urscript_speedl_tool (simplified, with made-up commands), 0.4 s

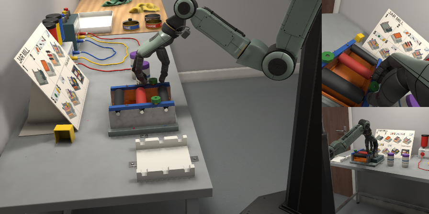R -57 530 1272, 0 100 -1, -100 0 -4, 39, tips 19 27 149, 27 85 150, 5 85 150, -16 86 145. Base. Camera 646, -2 45 89, 100 5 0

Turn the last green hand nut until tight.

speedl(in_tool([-0.002, -0.001, 0.001, 0.00, -0.02, -0.45]), a=5)
rq_move(167)
set_thumb([0.000, 0.000, 0.000])
set_index([0.000, 0.000, 0.000])
set_middle([0.000, 0.000, 0.000])
set_ring([0.000, 0.000, 0.000])
set_base([0.000, 0.000, 0.000])
